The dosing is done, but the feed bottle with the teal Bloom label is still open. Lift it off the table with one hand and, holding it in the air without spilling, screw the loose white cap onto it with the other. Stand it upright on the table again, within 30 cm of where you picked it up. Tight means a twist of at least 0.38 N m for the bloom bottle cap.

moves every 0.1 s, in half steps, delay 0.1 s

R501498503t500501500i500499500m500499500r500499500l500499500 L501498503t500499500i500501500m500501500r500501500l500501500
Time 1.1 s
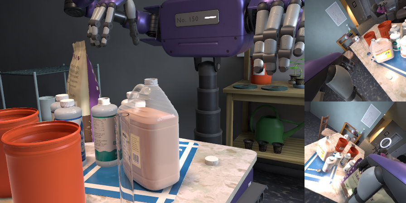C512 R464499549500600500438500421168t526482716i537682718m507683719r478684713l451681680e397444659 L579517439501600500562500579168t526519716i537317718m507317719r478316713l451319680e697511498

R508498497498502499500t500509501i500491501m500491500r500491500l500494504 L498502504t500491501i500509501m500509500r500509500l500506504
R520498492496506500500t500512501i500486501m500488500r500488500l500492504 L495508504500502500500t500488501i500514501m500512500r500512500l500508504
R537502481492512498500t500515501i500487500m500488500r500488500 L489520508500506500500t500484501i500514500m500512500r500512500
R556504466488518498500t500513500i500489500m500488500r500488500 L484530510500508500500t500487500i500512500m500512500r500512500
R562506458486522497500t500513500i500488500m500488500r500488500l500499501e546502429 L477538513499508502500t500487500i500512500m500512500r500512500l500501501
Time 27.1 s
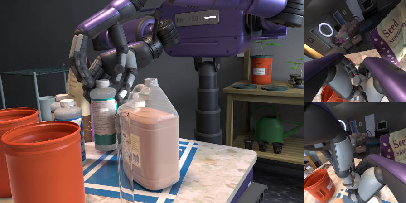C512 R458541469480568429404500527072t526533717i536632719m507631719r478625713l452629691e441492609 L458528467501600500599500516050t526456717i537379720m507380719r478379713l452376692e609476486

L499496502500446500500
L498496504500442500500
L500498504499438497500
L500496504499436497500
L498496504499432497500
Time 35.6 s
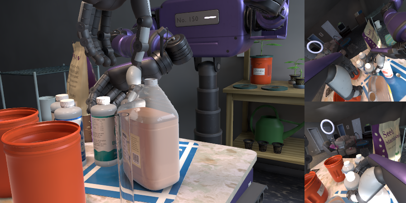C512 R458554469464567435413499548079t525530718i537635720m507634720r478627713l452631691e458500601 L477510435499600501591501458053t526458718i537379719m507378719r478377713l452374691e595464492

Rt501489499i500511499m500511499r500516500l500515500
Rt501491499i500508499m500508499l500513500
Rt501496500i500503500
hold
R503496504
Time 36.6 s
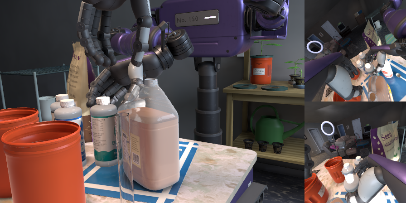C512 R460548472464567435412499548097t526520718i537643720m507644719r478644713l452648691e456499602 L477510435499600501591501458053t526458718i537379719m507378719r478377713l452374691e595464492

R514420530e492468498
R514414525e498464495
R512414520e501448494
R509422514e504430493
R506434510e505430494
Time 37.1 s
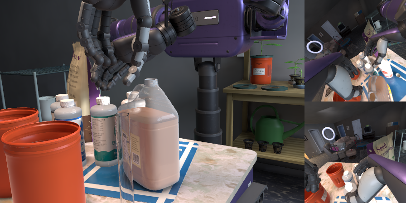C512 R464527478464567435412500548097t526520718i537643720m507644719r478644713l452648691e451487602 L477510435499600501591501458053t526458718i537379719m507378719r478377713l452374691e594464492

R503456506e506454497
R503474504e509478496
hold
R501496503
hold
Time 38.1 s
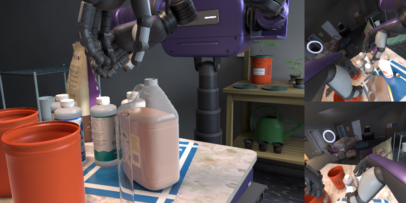C512 R464519479464567435413499548097t526520718i537643720m507644719r478644713l452648691e451475602 L477510435499600501591501458053t526458718i537379719m507378719r478377713l452374691e595464492

hold
hold
hold
hold
hold
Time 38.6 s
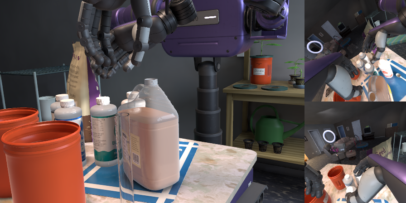C512 R464519479464567435413499548097t526520718i537643720m507644719r478644713l452648691e451475602 L477510435499600501591501458053t526458718i537379719m507378719r478377713l452374691e595464492

done
